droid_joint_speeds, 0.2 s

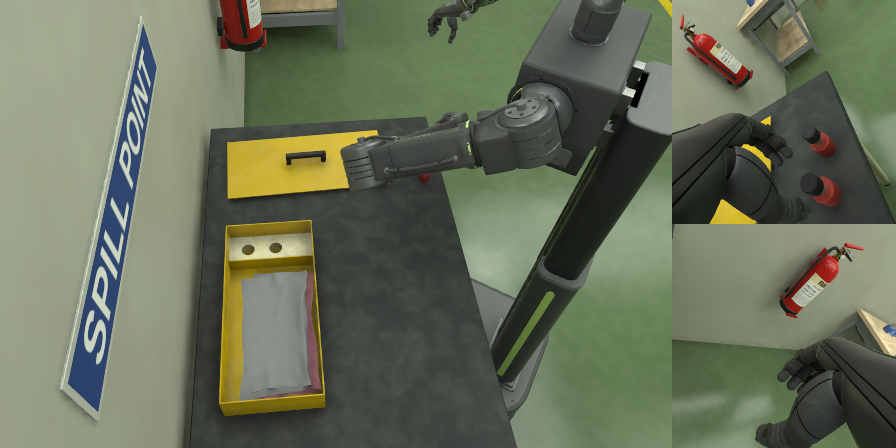R joints 101 90 -123 124 44 -50 62, 438 -380 222, 0 0 -100, 99 -15 0, 45, tips 12 10 105, 18 68 105, 3 68 106, -10 68 102, -23 70 91. L joints 63 19 -116 123 10 -75 90, 309 -46 101, 0 0 -100, -83 56 0, 40, tips 13 -13 104, 20 -65 105, 5 -66 105, -8 -34 55, -18 -33 50. Torso joints 895. Base. Camera 18 960 1152, 30 -52 -80, -87 -50 1

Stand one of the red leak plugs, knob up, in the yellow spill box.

[0.00, 0.00, 0.00, 0.00, 0.01, 0.00, -0.01, 0.45, 0.000, 0.000, 0.000, 0.000, 0.000, 0.000, 0.000, 0.000, 0.000, 0.000, 0.000, 0.000, 0.000, 0.000, 0.000, -0.06, -0.07, -0.12, -0.25, -0.11, 0.17, 0.09, 0.62, 0.000, -0.010, 0.000, 0.000, 0.010, 0.000, 0.000, 0.015, 0.000, 0.000, 0.000, 0.000, 0.000, 0.000, 0.000, -0.002, 0.000, 0.000, 0.00]
